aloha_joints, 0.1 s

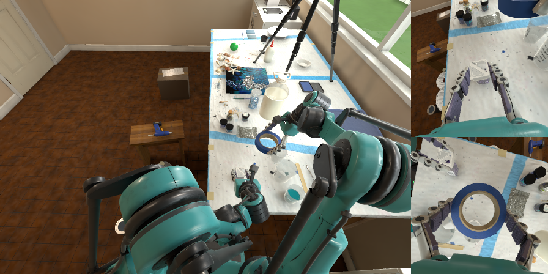R joints 20 27 122 23 98 -108, 536 -260 140, 0 42 -91, 100 0 0, 108. L joints -60 25 159 -46 67 69, 413 -139 82, 77 0 -64, 0 -100 0, 40. Torso joints 66. Camera 49 0 787, 62 2 -78, 3 -100 0
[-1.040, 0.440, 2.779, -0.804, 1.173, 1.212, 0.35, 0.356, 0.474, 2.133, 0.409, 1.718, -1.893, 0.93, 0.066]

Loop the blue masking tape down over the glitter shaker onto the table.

[-1.040, 0.441, 2.780, -0.803, 1.174, 1.211, 0.55, 0.356, 0.474, 2.132, 0.409, 1.718, -1.893, 0.89, 0.066]
